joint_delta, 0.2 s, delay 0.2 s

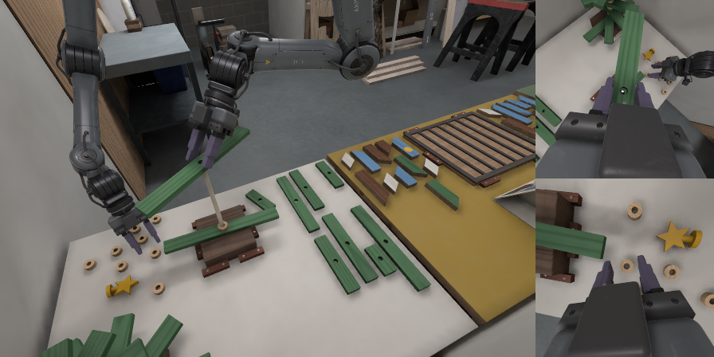R joints 5 29 -43 69 -29 -17 11, 373 -163 66, 26 42 -87, 85 -52 0, 46. L joints -22 20 -67 128 67 -41 -23, 258 32 343, 67 -19 -72, -27 -96 0, 39. Torso joints 683. Base. Camera 610 333 696, -66 -26 -70, -31 95 -6

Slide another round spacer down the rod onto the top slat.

L503509502483480504533462 B500500500
